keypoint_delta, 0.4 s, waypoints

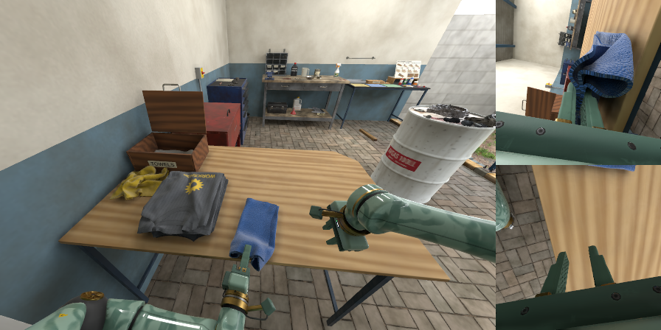R 240 452 273, -2 95 31, 0 -31 95, 30. L -1 531 266, 22 4 97, -1 100 -4, 8. Base. Head 0 36. Camera 1397, 0 59 81, 100 0 0

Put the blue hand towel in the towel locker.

R500500500 L516335584477541493478552502 E500500
